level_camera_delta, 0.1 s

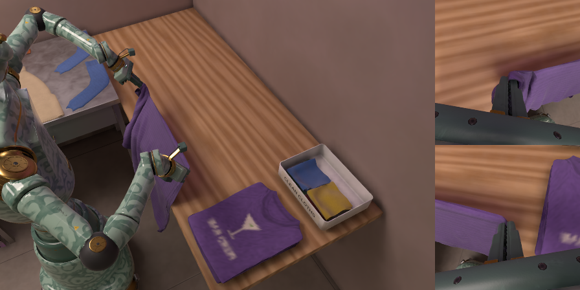R -145 992 718, 37 81 45, 78 0 -63, 2. L -362 975 1168, 57 82 1, 2 0 -100, 2. Base. Camera 1984, -3 77 64, 100 3 0

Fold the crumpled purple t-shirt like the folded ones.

R500500499500500500499 L499501501500500500498 B526496500
